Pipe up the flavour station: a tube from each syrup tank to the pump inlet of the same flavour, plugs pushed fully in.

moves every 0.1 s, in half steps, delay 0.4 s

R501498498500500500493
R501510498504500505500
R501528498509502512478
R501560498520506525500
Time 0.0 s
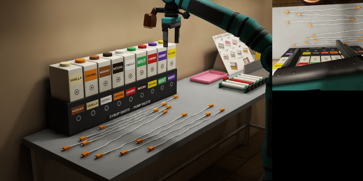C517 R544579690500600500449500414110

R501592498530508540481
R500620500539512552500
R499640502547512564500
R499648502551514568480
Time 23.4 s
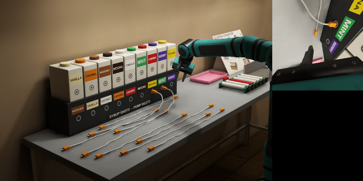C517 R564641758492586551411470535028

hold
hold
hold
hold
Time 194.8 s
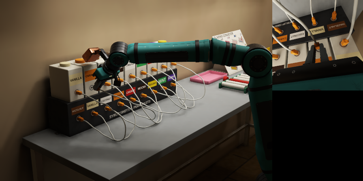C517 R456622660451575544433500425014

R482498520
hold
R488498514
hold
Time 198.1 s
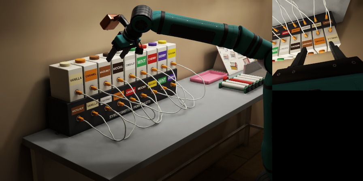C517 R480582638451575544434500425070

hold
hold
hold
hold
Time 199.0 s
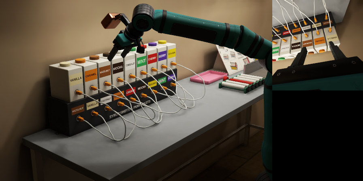C517 R481582637451575544434500425070

done
